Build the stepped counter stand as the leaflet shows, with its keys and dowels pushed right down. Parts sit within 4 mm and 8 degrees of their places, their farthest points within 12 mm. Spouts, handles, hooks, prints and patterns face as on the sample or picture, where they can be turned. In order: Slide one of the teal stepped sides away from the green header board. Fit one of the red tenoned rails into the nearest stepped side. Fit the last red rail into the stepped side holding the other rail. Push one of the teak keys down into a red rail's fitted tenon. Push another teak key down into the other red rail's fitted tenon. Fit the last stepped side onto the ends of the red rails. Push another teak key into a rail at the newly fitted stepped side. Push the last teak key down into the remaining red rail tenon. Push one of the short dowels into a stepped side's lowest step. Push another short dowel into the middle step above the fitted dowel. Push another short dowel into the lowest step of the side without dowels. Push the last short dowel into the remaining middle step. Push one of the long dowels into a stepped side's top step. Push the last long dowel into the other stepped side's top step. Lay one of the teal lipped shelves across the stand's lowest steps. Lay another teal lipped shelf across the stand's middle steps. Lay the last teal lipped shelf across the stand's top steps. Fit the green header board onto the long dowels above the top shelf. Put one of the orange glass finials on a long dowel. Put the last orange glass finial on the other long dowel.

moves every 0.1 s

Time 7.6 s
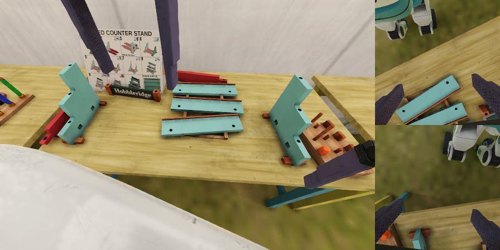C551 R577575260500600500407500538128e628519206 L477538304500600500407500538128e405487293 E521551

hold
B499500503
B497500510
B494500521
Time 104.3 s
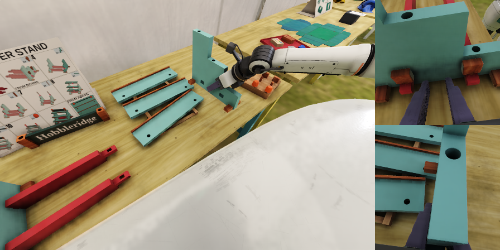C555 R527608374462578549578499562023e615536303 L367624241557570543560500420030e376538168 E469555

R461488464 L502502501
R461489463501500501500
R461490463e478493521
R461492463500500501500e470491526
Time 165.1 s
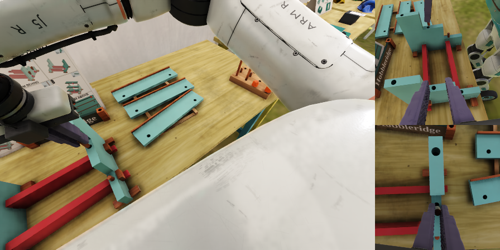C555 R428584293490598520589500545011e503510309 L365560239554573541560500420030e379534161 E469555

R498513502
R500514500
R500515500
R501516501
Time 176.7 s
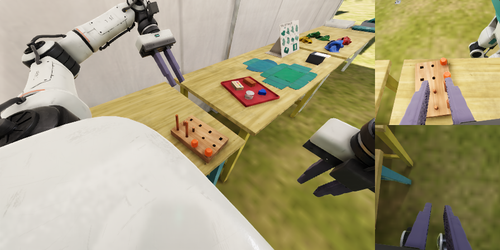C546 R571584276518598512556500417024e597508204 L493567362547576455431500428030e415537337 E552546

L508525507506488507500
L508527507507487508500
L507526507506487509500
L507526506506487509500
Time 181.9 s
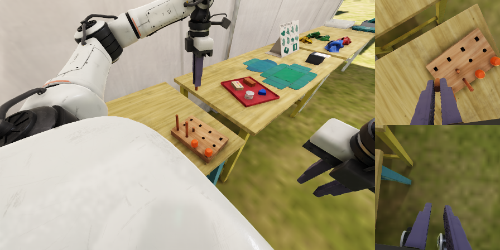C546 R571584276518598512556500417024e597508204 L512572376500600500530500405010e445528348 E552546

L508477505501497500500
L504489503
L501497501
hold
hold
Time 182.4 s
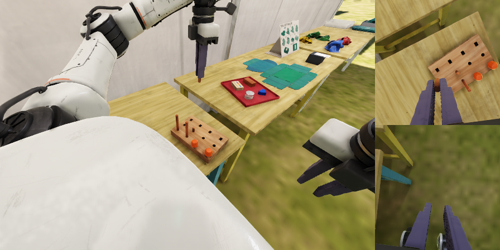C546 R571584276518598512556500417024e597508204 L514566377500600501533501406010e449526348 E552546

hold
B499500500
B494500502
B484500505
B471500508
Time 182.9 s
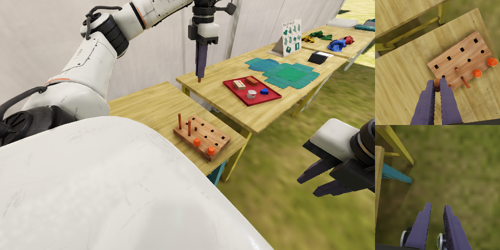C546 R571584276518598512556500417024e598508204 L513566377500600501533500406010e450526349 E552546

B460500511
B451499514
B444499516
B439499518
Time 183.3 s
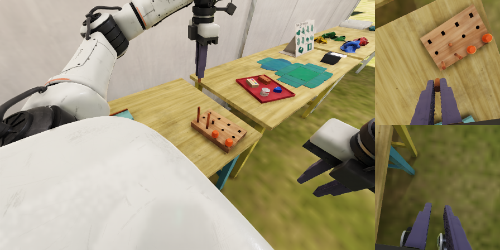C546 R571584276518598512556500417024e600508205 L514566377500600501533501406010e453526351 E552546

B436499519
B436499519
B438499518
B442499517
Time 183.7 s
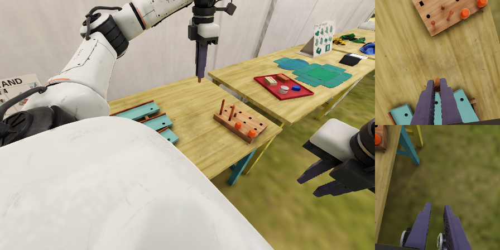C546 R571584276518598512556500417024e600508206 L514566377501600501533501406010e453526351 E552546

B449499515
B457499512
B467500510
B478500507
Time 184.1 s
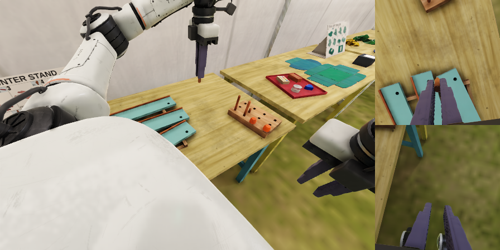C546 R571584276518598512556500417024e599508205 L514566377501600501533501406010e451526350 E552546

B490500503
B498500505
B501500514
B500500528
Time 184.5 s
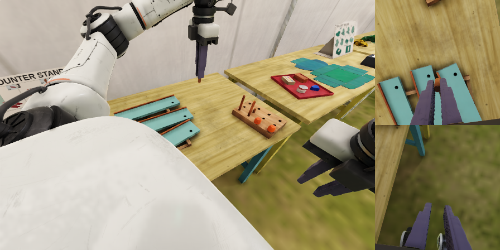C546 R571584276518598512556500417024e597508203 L514566377500600501533501406010e450526349 E552546

L498500500500499500500 B499500541
L497500500 B499500552
R499500501 B499500560
B499500567
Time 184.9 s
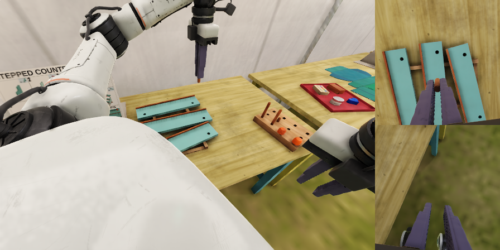C546 R571584276518598512556500417024e597508202 L513566377500600501533501406010e452526349 E552546

B499500572
L499499500 B499500575
B499500574
B499500570
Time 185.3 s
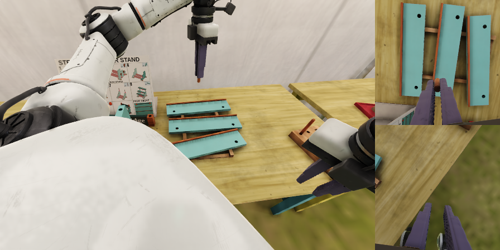C546 R571584276518598512556500417024e597508201 L513566377500600501534501406010e452526349 E552546

L500500500 B500500565
B500500558
B500500548
L501500500 B499500536
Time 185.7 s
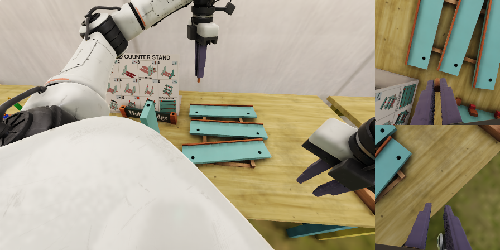C546 R571584276518598512555500417024e597508203 L513566377501600501534501406010e451526349 E552546

B500500524
R501500499 L502500499 B500500511
B495500506
B484500512
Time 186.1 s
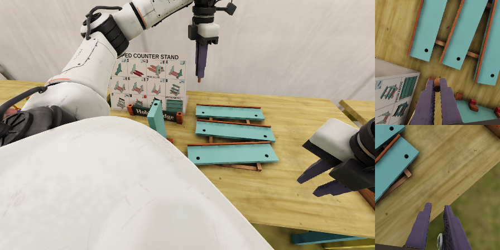C546 R571584276518598512556500417024e597508204 L513566377500600501533501406010e450526349 E552546

L499499499 B470499523
L497498499 B458499534
L497499499 B449498541
B442498546
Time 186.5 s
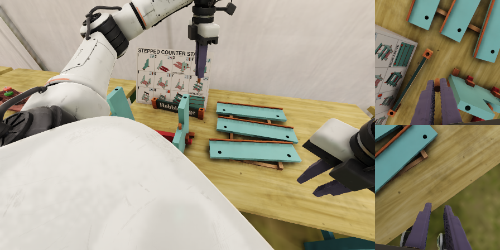C546 R571584276518598512556500417024e600508204 L513566377500600501534501406010e454526351 E552546

R499500500 B439497549
L499499499 B438497550
B441497548
R501500500 B447498544
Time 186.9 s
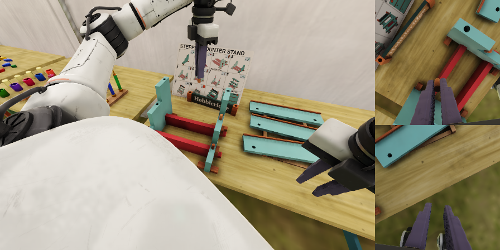C546 R571584276518598512556500417024e600508205 L513566377501600501533501406010e454526351 E552546

B455498537
B465499528
B477499518
R502501500 L502501501 B491500508
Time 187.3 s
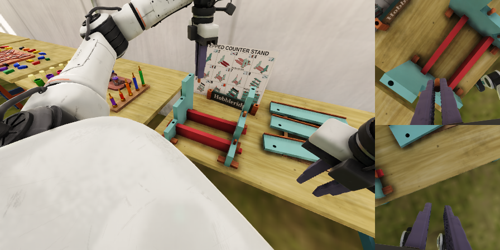C546 R571584276518598512556500417024e598508205 L514566377501600501533501406010e450526349 E552546

L503501501
hold
hold
R499499499
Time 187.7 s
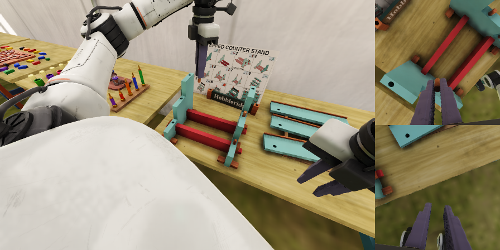C546 R571584276518598512556500417024e597508204 L514566377500600501534501406010e450526349 E552546

hold
hold
L493506494500499500500
L484513486
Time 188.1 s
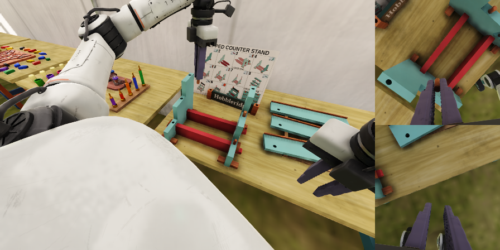C546 R571584276518598512556500417024e597508204 L511568376500600501534501406010e448526348 E552546

L475521479500498500500
L470526475499496500500
L468529473499495500500
L468530472499494500500
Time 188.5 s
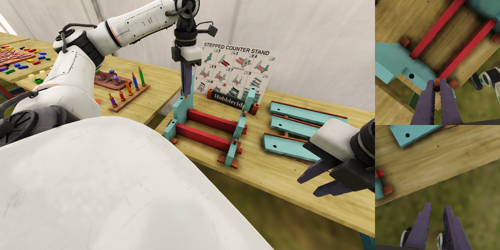C546 R571584276518598512556500417024e597508204 L498580365500600502540502408010e431533345 E552546

L469533474499492500500
L470536478499491500500
L474540488499491500500
L479541499499492500500
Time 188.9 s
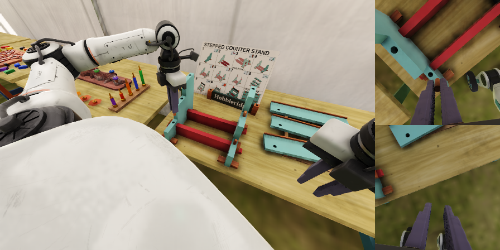C546 R571584276518598512556500417024e597508204 L486596358500600501552501414010e415538337 E552546

L486535506500494500500
L492524509
L496512506500499500500
L499504502500499500500
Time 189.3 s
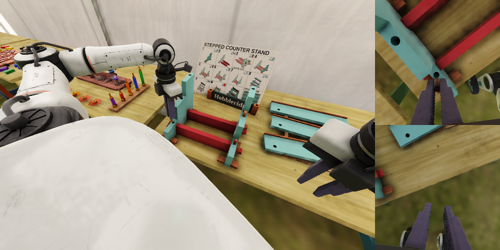C546 R571584276518598512556500417024e597508204 L483605360500600501555500417010e412539335 E552546

hold
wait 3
L501499501
hold
hold
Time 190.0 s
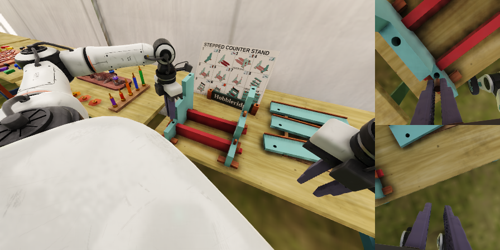C546 R571584276518598512556500417024e597508204 L483605361500600501556501417010e412539335 E552546

hold
L503505502
L505510505
L503512504
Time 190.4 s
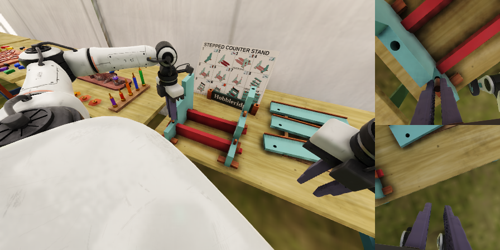C546 R571584276518598512556500417024e597508204 L484608362500600501556501417010e413539336 E552546

L501513501
L500513500
L500514500
L499516500
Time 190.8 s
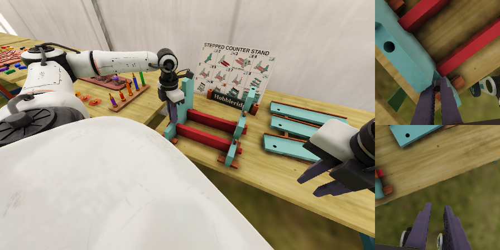C546 R571584276518598512556500417024e597508205 L484613362500600501556501417010e414539337 E552546

L499516500
L499511500
hold
hold
L500505500
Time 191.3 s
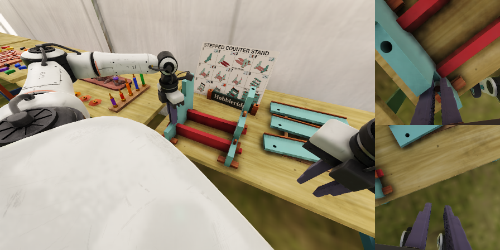C546 R571584276518598512556500417024e597508205 L484614362500600501556501417010e414540337 E552546

L500500500500500500513
L500499501
hold
L501499500
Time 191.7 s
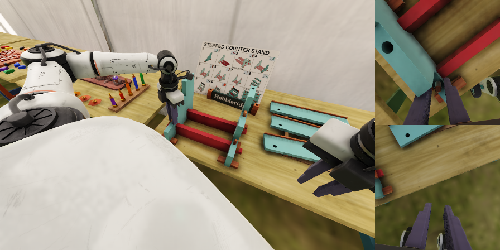C546 R571584276518598512556500417024e597508204 L484614362500600501556501417023e414539336 E552546

hold
L500500500
hold
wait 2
L500488500
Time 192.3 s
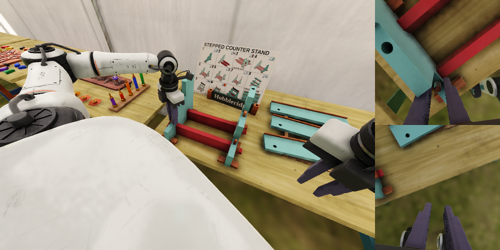C546 R571584276518598512556500417024e597508204 L485614362500600501556501417023e414539336 E552546

L501476498
L505469492500501500500
L512467486499501500511
L523466483499502501500
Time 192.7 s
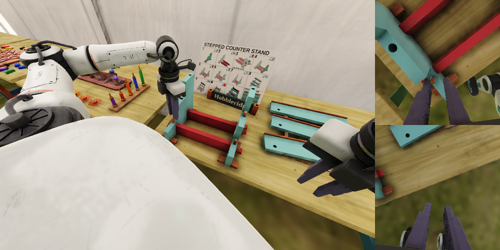C546 R571584276518598512556500417024e597508204 L487601359501600501555500417023e415539337 E552546

L533466484500503501500
Re500500500 L540469489500503500500e537488520
L543474495500503500500
L537480499500503500500
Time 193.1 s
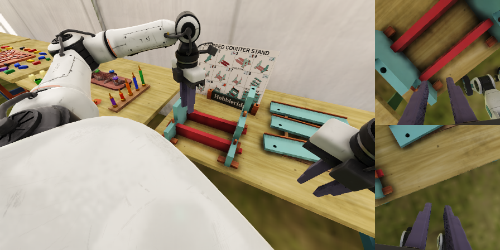C546 R571584276518598512556500417024e597508204 L503587354500600501551501414034e430534345 E552546

L527487499
L514493499
hold
hold
